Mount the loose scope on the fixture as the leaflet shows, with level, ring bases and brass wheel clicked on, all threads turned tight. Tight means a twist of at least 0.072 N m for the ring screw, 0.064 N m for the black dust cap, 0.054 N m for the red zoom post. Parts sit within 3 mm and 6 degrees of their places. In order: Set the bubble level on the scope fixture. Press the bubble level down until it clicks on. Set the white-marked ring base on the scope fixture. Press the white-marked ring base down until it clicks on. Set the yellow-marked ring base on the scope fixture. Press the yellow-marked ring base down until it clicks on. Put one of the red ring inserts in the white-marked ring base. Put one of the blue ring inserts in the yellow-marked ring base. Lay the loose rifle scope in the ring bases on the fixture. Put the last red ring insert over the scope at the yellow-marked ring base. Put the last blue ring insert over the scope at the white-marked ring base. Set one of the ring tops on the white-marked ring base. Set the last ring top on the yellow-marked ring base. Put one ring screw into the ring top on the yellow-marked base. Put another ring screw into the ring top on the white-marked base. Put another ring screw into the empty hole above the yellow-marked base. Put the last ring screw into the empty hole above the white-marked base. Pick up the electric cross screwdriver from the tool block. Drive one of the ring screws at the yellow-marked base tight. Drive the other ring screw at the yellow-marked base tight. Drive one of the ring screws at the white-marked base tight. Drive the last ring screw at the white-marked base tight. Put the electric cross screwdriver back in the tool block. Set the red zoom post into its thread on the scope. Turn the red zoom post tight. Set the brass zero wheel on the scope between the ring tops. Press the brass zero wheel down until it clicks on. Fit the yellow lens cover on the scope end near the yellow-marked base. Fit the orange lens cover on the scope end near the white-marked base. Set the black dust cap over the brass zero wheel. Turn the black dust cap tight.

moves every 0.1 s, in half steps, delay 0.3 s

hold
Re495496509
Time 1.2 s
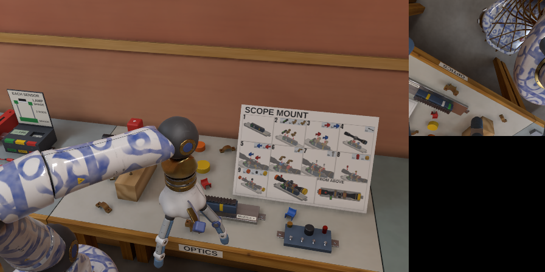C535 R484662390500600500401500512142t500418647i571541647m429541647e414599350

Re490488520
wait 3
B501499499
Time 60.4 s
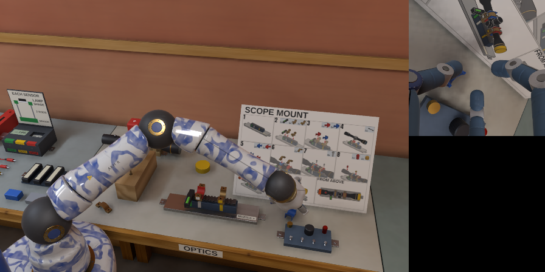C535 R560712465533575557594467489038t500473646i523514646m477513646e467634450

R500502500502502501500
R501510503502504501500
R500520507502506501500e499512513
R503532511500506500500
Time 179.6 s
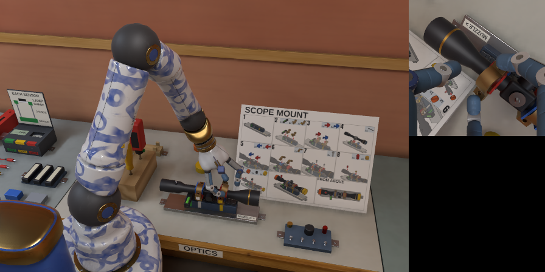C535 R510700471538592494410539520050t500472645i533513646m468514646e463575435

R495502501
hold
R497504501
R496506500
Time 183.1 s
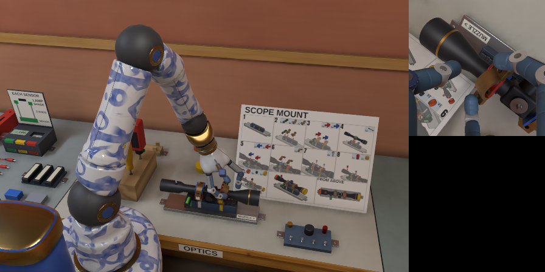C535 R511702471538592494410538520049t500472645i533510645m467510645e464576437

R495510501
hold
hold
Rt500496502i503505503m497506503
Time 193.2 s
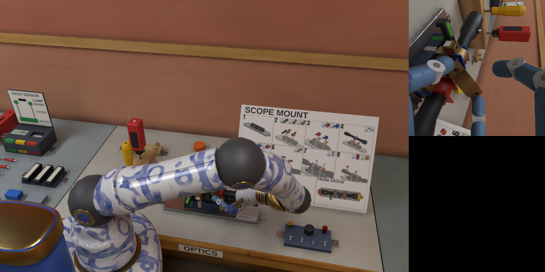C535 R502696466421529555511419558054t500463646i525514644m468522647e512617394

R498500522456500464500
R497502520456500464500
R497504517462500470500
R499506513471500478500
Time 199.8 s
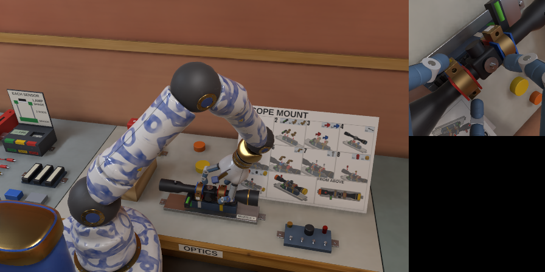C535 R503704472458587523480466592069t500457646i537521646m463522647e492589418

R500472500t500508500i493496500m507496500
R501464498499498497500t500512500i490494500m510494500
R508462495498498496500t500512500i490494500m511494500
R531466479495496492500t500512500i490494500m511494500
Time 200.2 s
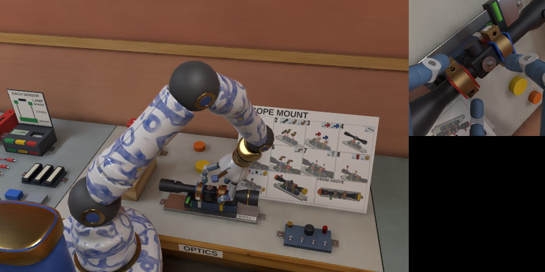C535 R503702472458588523480466592068t500458646i536521646m464521647e491588418

R561472462493496489500t500512500i490494500m511494500
R584484446491494485500t500512500i490494500m511494500
R600492439491492480500t500505500m507496500
R604498437490490478500t500511496i486492494m514491493
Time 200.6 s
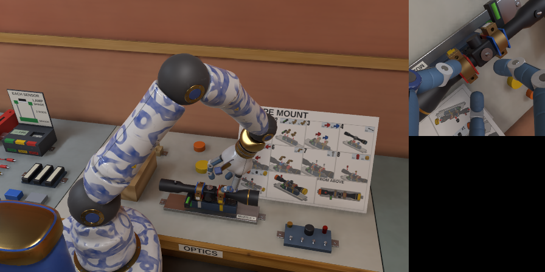C535 R508695469461590520477469592039t500473647i525514646m476514647e487584417

R605500435487490476500t500502500i499499500m502499500
R605502435488492474500t500503499i496498498m505497498
R601510438488492474500t500515492i481489488m519489488
R592536441490490475500t500499501i501501502m498501502
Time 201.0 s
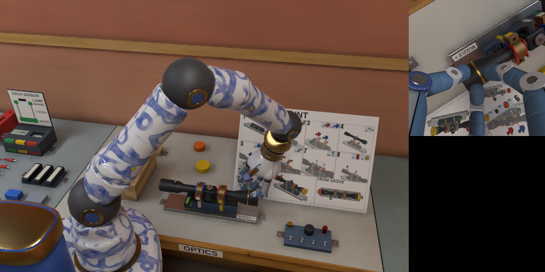C535 R526693458471595514469477592018t500483646i515509646m486508646e489585415

R578566454491490476500t500504499i496498498m505497498
R547588473492492479500t500494504i507505505m492505505
R518594490494496482500t500496502i505503503m494504503
R504576498496498488500
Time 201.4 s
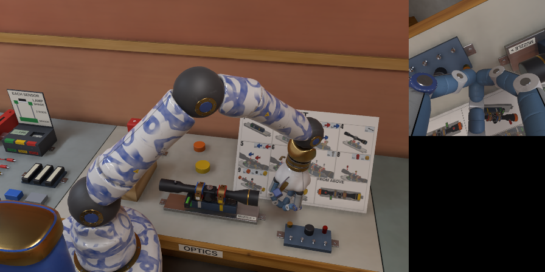C535 R550698444489599504459492591002t500489644i508504643m493504643e493589414

R500550500498498492500
R499526502
hold
hold
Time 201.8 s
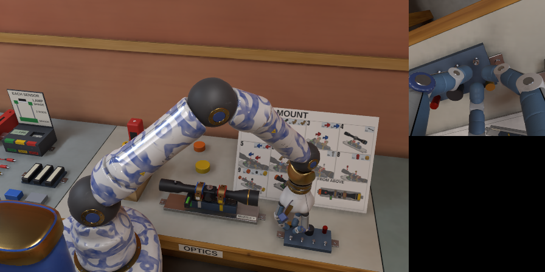C535 R554715441499600500456499590013t500485646i513507646m487507647e500596417

hold
R499512497
R499524497500498500500
R499532497
R500528500
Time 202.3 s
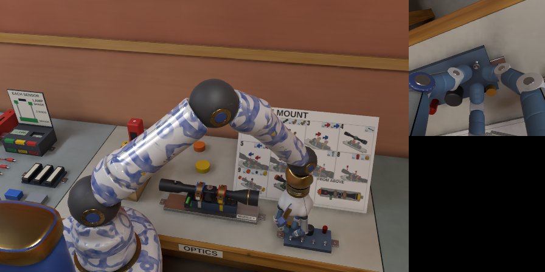C535 R554717441500600500455500589014t500485646i513508646m487508647e500597418

R500518500
hold
hold
R500500500t500504500i496498500m504497500
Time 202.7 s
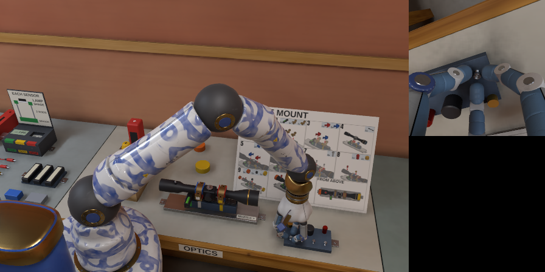C535 R554722441500600500454500589014t500485646i513508646m487508647e503601418

hold
Rt500504500i496498500m504497500
Rt500504500i496498500m505498500
Rt500503500i499500500m501500500
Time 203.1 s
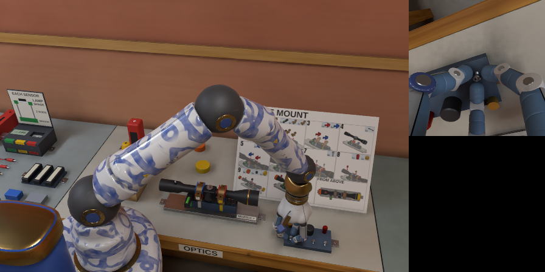C535 R554723441500600500454500589011t500487646i512507647m488507647e503601418

Rt500502498i496498497m505498497
R498500499t500505496i492495494m509495494
Ri491495495
Ri493496496m507495496
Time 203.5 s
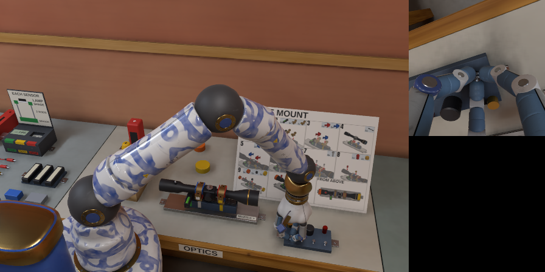C535 R554723441500600500454500589006t500490647i510506647m490506647e503601418

hold
R500496500m507496496
R500482500t500505498
R500462500
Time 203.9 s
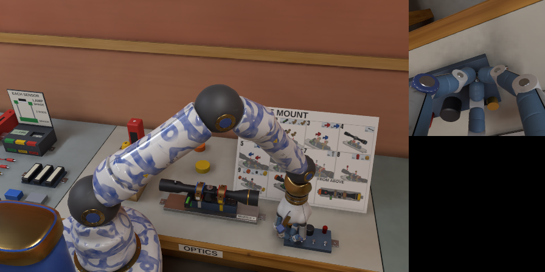C535 R554723441500600500454500589004t500490646i509505646m491505646e503601418

R500428500502496501500
R497396501503490499500
R481380507503486499500
R460386520503484499500
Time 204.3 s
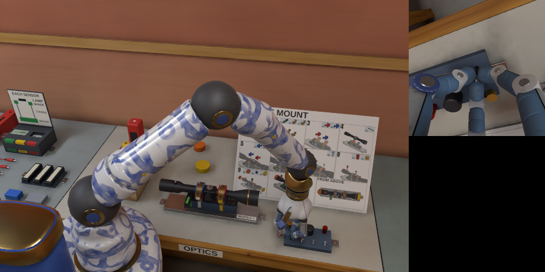C535 R554717441500600500454500589004t500490646i509505646m491505646e501598418

R427420540503482499500
R398456555504480498500
R383484565504480500500
R380496565504482500500
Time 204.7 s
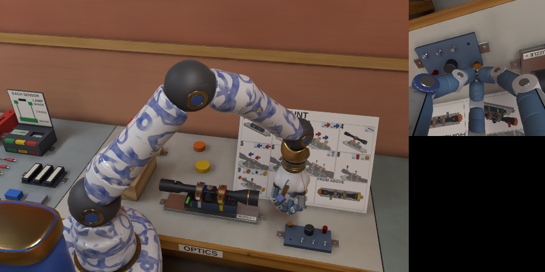C535 R548694444502600503446499584004t500490646i509505646m491505646e489586414

R380500565504482500500
R383502562504482500500
R400516552503486502500
R427532540502490501500
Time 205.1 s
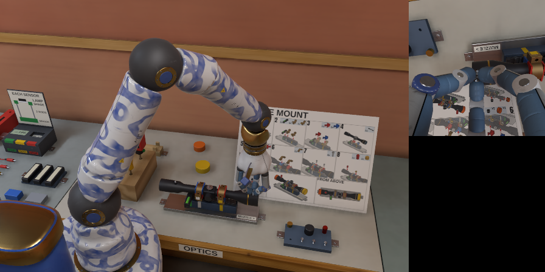C535 R524691457503600506434497575004t500490646i509505646m491505646e474576416

R462540524502494501500
R486538508
R497524501
hold
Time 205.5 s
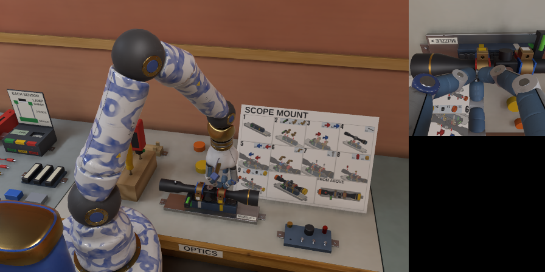C535 R506695466503600508428497569004t500490646i509505646m491505646e467573420

hold
R501500498
hold
hold
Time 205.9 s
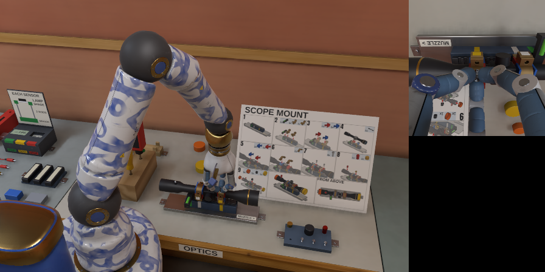C535 R505699467502600508427496569004t500490646i509505646m491505646e469574422

hold
R503500499
hold
hold
hold
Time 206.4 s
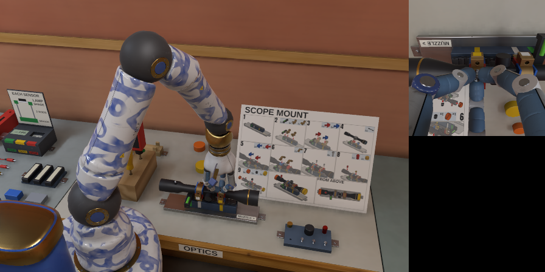C535 R505699467502600508427496569004t500490646i509505646m491505646e470574422

hold
R498502499500498500500
R497506498
R497508498
R497508498501500498500
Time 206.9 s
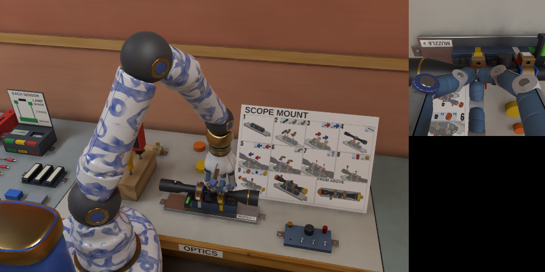C535 R505699467502600508427496568004t500490646i509505646m491505646e470574422

R498508499
R498508499
R500508500
R502506501
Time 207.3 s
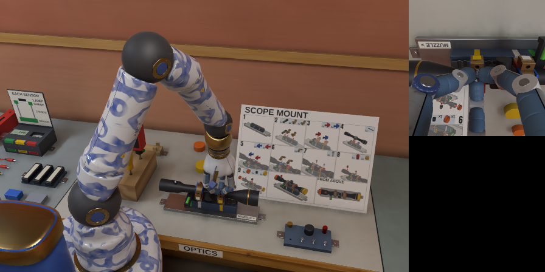C535 R504701466503600509427496568004t500490646i509505646m491505646e470575422

R501504503
R499504502
R500504500
R500504500
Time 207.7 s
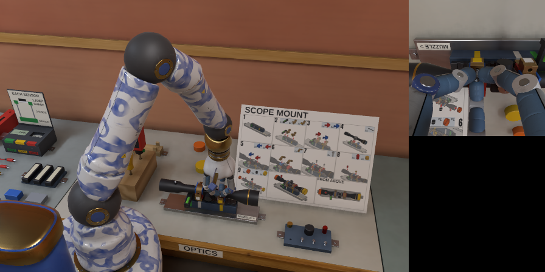C535 R505702466503600509427496568004t500490646i509505646m491505646e471575423

R500504500
hold
R501502498
hold
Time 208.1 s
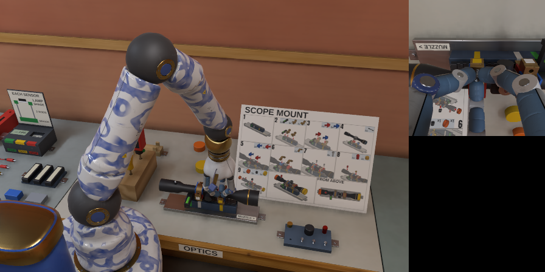C535 R505703466503600509427496568004t500490646i509505646m491505646e472576423

hold
hold
Rt500503498i497498498m503498498
Rt500501500i499500500m501500500
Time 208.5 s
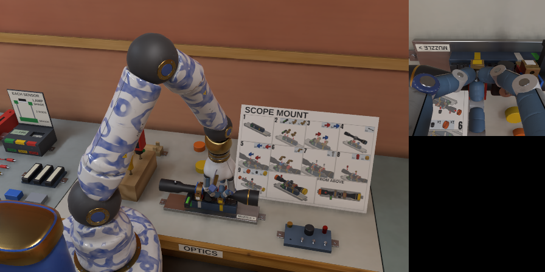C535 R505704466503600509427496568004t500490646i509505646m491505646e472576423

Rt500499500i501500500m499500500
Rt500498500i501501500m498501500
Rt500498500i501501500m498501500
hold
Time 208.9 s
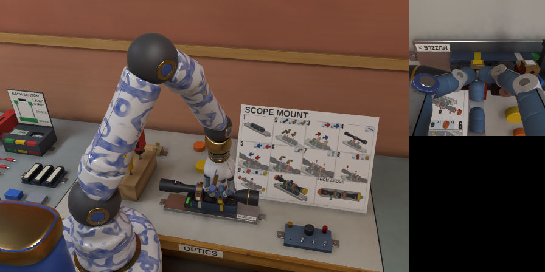C535 R505704466503600509427496568006t500489646i510506646m491505646e472576423

Rt500499500
Rm498501501
hold
Rm497502501
